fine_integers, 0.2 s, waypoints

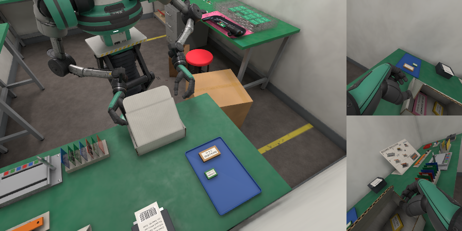R 419 -180 119, 86 14 -48, 17 -99 1, 0, tips 16 41 123, 22 57 124, 4 56 124, -12 51 121, -27 55 109. L 449 79 149, 38 -73 -57, -88 -47 2, 23, tips 15 -28 125, 21 -67 125, 4 -67 125, -13 -66 122, -27 -69 109. Base. Camera 903 -268 692, -53 35 -77, 58 81 -3
41919,-17968,11950,-26349,-2308,-15539,0,1609,4150,12260,2178,5702,12449,420,5554,12439,-1242,5131,12093,-2741,5525,10940,44875,7862,14934,20821,-12339,10776,2338,1489,-2814,12459,2114,-6652,12526,358,-6653,12501,-1266,-6561,12171,-2744,-6851,10945,0,0,0

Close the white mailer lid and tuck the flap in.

41975,-18024,11847,-26393,-2325,-15474,0,1886,5158,11856,1979,4716,12153,420,5359,12441,-1242,5031,12093,-2741,5425,10940,47615,7340,16134,19895,-13925,9512,1759,1489,-3114,12459,2114,-6452,12526,358,-6453,12501,-1266,-6261,12171,-2744,-6551,10945,-21,1,0
